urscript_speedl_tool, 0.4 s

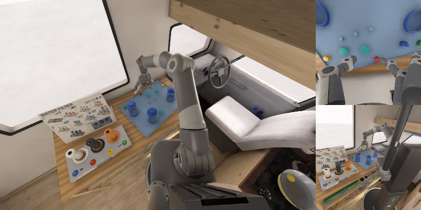R -112 757 688, 0 100 0, -90 0 -43, 66, tips 0 -46 176, 30 122 159, 0 43 178, -30 123 158. Base. Camera 897, 0 84 55, 100 0 0

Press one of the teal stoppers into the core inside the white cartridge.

speedl(in_tool([-0.017, -0.036, 0.142, 0.00, 0.01, -0.02]), a=5)
rq_move(144)
set_thumb([0.000, 0.000, 0.000])
set_index([0.000, 0.000, 0.000])
set_middle([0.000, 0.000, 0.000])
set_ring([0.000, 0.000, 0.000])
set_base([0.000, 0.000, 0.000])
